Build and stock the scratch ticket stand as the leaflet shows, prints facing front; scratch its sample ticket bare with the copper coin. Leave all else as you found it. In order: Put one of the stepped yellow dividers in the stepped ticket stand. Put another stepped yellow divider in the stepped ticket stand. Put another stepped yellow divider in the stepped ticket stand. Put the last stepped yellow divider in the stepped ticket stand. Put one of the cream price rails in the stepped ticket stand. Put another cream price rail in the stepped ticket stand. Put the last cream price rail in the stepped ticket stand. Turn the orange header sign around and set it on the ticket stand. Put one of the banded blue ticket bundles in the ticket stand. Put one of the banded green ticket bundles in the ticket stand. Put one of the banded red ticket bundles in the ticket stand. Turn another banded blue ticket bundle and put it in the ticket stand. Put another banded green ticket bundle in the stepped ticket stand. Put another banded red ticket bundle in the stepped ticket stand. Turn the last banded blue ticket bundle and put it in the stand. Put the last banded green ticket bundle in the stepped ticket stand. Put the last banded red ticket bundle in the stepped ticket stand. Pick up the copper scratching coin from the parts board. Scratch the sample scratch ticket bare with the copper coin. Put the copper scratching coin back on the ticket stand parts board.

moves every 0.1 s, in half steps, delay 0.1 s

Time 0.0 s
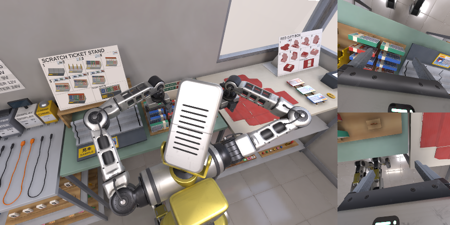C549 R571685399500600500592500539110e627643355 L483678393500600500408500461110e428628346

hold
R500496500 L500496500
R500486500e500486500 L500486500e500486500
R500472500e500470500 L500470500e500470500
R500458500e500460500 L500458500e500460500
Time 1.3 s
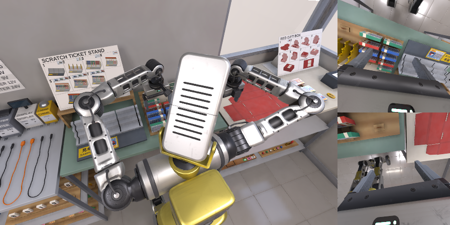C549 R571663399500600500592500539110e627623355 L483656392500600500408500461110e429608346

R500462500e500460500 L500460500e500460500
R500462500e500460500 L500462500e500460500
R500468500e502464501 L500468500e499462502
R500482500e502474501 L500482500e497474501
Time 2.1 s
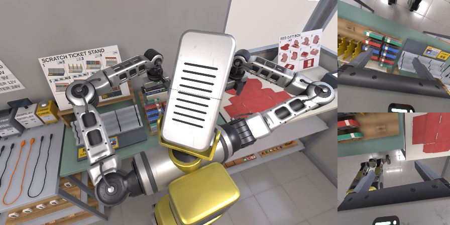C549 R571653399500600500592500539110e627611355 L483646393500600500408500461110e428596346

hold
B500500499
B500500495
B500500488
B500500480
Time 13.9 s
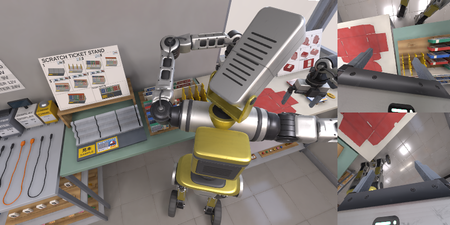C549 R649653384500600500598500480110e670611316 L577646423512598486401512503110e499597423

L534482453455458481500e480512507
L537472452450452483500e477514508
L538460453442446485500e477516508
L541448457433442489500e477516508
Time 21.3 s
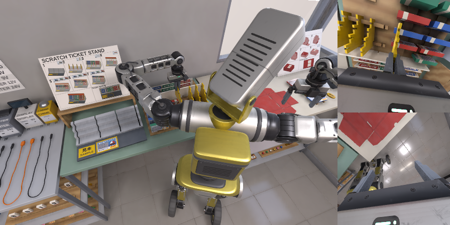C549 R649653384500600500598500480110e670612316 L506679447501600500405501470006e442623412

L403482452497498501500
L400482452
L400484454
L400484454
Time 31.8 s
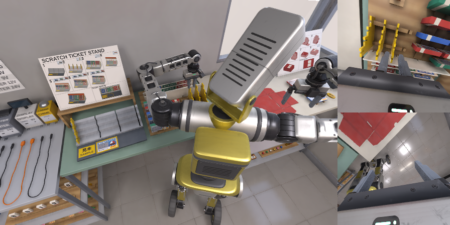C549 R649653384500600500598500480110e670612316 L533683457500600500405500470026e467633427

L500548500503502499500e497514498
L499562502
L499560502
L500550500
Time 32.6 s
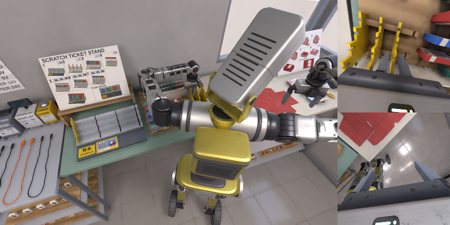C549 R649653384500600500598500480110e670612316 L532700457500600501404501471026e467640426

L500500500500500500474
hold
hold
hold
hold
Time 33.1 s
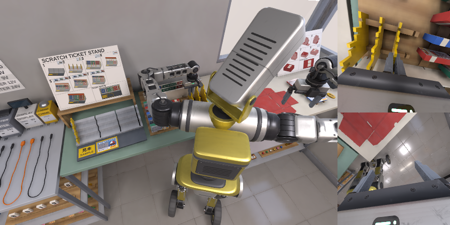C549 R649653384500600500598500480110e670612316 L532700457500600501404501470006e467640426

hold
L500462500
L495426497
L467418486
L434434470e438466476
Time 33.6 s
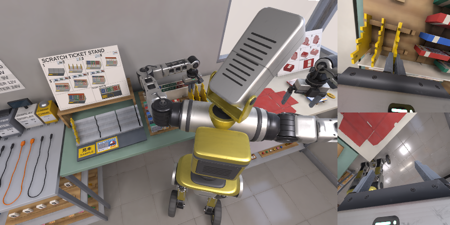C549 R649653384500600500598500480110e670612316 L531690457501600501404501471006e466637426

L412454461e419476461
L403472456497498501500e410484448
L400480454
L398480453
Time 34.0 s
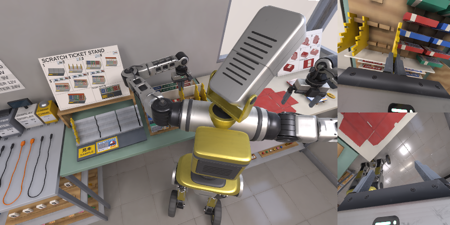C549 R649653384500600500598500480110e670611316 L512681448501600501405501470006e450631418

L397480455498500499500
L397482455
L399482456
L400482454497498501500
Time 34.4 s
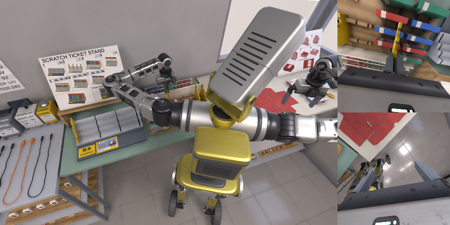C549 R649653384500600500598500480110e670612316 L490676438501600500405501470006e432630401

L399480456
L397482455
L398486458
L397490459497500501500
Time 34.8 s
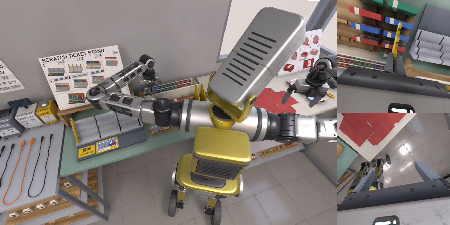C549 R649653384500600500598500480110e670612316 L465672428501600500405501469006e419628373

L395494463e484502408
L394496465e492506413
L393498466e498504423
L393500466497498501500e502502432
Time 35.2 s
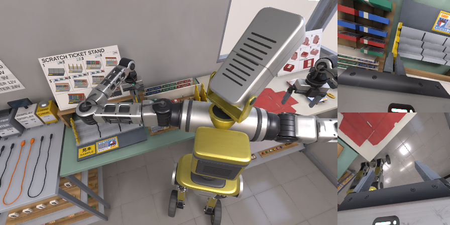C549 R649653384500600500598500480110e670612316 L445671421502600499405501469006e417629358

L393502466
L393500466
L393498466
L393500466499498502500
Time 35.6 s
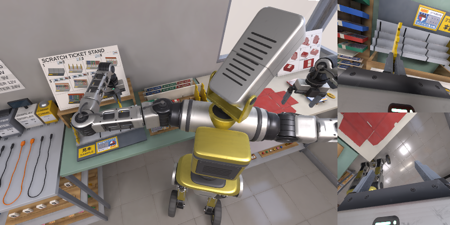C549 R649653384500600500598500480110e670612316 L419671412502600498405501468006e418628343

L394500467e504502481
L394500467e501502494
L396500468e499502497
L406502472499500502500
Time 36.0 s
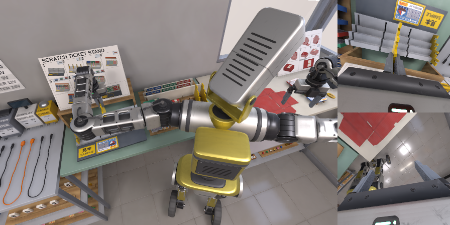C549 R649653384500600500598500480110e670612316 L398671406502600497406501467006e419629340

L431512479
L457520487
L480514495
hold
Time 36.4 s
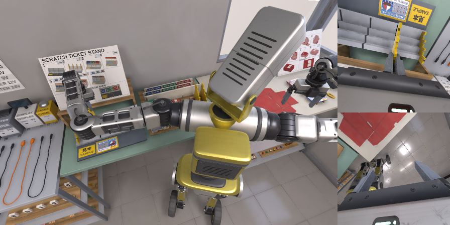C549 R649653384500600500598500480110e670612316 L385674402501600497406500467006e418628340

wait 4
L500500500
hold
hold
L500504500
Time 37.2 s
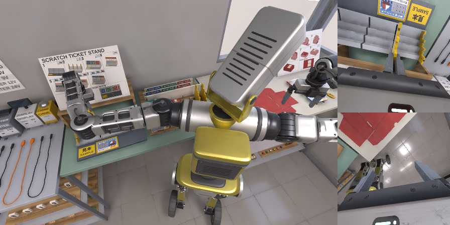C549 R649653384500600500598500480110e670611316 L385674402501600497406500467006e418628341

L500510500
L502512501
L502512501
L500510500
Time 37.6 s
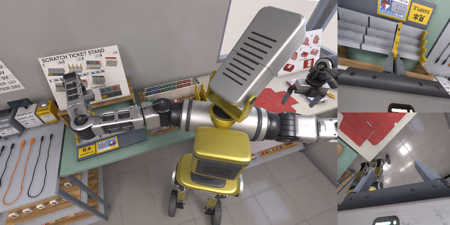C549 R649653384500600500598500480110e670611316 L385676402501600497406500467006e418629340

L498506499
hold
L501500498
hold
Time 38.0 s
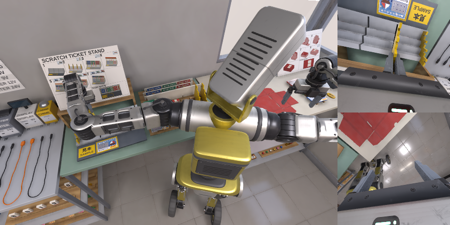C549 R649653384500600500598500480110e670611316 L385678402501600497406500467006e418629340

L500500500498500499500
hold
hold
L500532500500498500500
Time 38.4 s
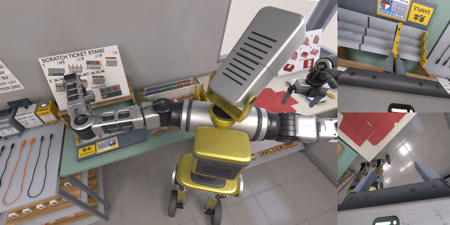C549 R649653384500600500598500480110e670611316 L385678402502600496406500467006e418629341

L500562500
L500574500
L500568500
L500548500
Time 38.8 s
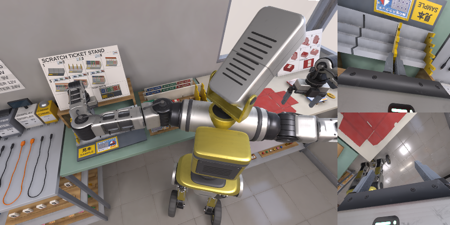C549 R649653384500600500598500480110e670611316 L385690402502600496406501466006e418630341

L500528500
L498512503
L498502508e500506504
L499500502503500502500e502510492
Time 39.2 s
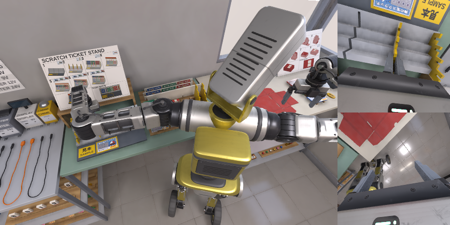C549 R649653384500600500598500480110e670611316 L385696402502600496406501466006e418630342

L501502498510500503500
L502506497
L501510498
L500512500
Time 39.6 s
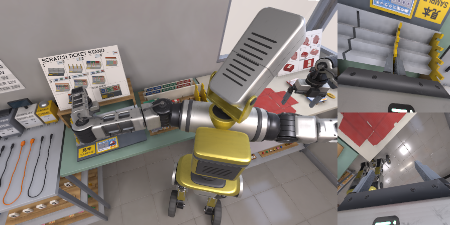C549 R649653384500600500598500480110e670612316 L385697402500600500406500466006e419632339

L500510500
L500506500
hold
hold
L500502500500500500514
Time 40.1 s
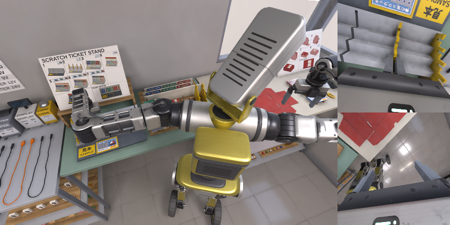C549 R649653384500600500598500480110e670612316 L385698402500600500406500466006e419632339

L500494500
L500462500
L503428499
L512408502
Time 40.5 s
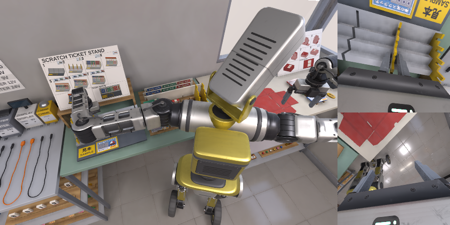C549 R649653384500600500598500480110e670612316 L385695402500600500406500466020e419631339

L527408509
L560440520e500498496
L592478529
L605498534
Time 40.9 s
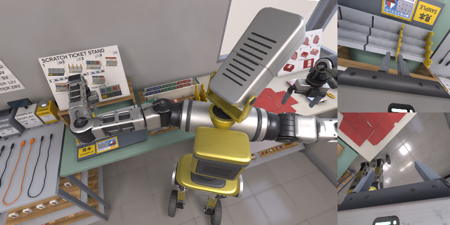C549 R649653384500600500598500480110e670612316 L392678404500600500406500466020e419629337

L607502534
L609500535
L609500535e492504530
L609500535501502498500e492506542
